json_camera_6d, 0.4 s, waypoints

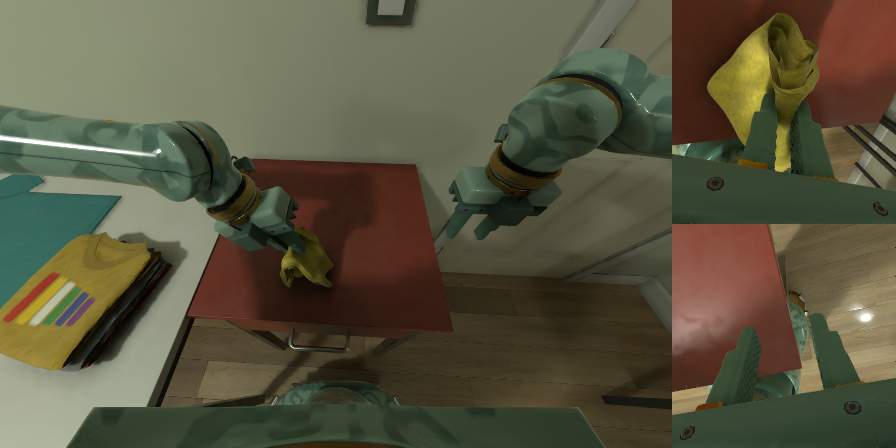R 224 12 384, 0 58 81, 100 4 -3, 39. L -74 42 396, 44 54 72, 90 -21 -39, 11. Base. Head 0 55. Camera 1228, 0 -57 -82
{"right": {"position": [0.224, 0.012, 0.384], "rotation": [0.053, -0.810, 0.583, 0.999, 0.041, -0.034], "gripper": 0.039}, "left": {"position": [-0.074, 0.042, 0.396], "rotation": [0.055, -0.816, 0.575, 0.896, -0.215, -0.390], "gripper": 0.011}, "base": [0.000, 0.000, 0.000], "head": [0.000, 0.958]}

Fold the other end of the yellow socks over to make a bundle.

{"right": {"position": [0.224, 0.012, 0.384], "rotation": [0.053, -0.810, 0.583, 0.999, 0.041, -0.034], "gripper": 0.039}, "left": {"position": [-0.117, 0.061, 0.428], "rotation": [0.055, -0.817, 0.573, 0.856, -0.257, -0.449], "gripper": 0.006}, "base": [0.000, 0.000, 0.000], "head": [-0.002, 0.960]}
